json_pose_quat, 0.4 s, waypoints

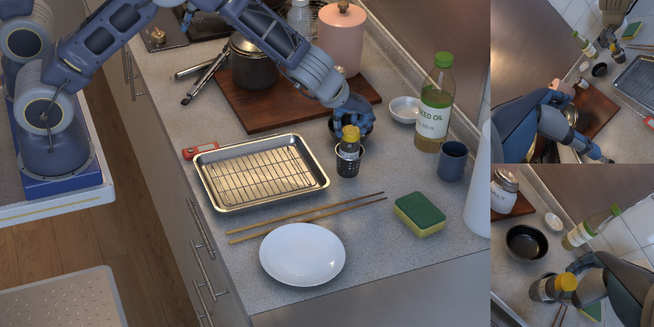R 801 -297 122, 0 0 -100, 100 0 0, 33, tips 12 15 105, 19 60 105, 5 62 105, -8 35 49. L 567 -43 286, 0 0 -100, -100 0 0, 81, tips 13 10 103, 18 -89 104, 3 -89 105, -11 -90 102. Camera 157 -1512 1192, 24 72 -65, 95 -33 -1
{"right": {"position": [0.801, -0.297, 0.122], "rotation": [0.001, -0.707, -0.707, 0.001], "gripper": 0.033, "thumb": [0.012, 0.015, 0.105], "index": [0.019, 0.060, 0.105], "middle": [0.005, 0.062, 0.105], "ring": [-0.008, 0.035, 0.049]}, "left": {"position": [0.567, -0.043, 0.286], "rotation": [0.001, 0.707, -0.707, -0.001], "gripper": 0.081, "thumb": [0.013, 0.010, 0.103], "index": [0.018, -0.089, 0.104], "middle": [0.003, -0.089, 0.105], "ring": [-0.011, -0.090, 0.102]}}

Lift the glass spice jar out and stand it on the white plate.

{"right": {"gripper": 0.019, "thumb": [0.013, 0.021, 0.104], "index": [0.020, 0.058, 0.104], "middle": [0.005, 0.058, 0.104]}}
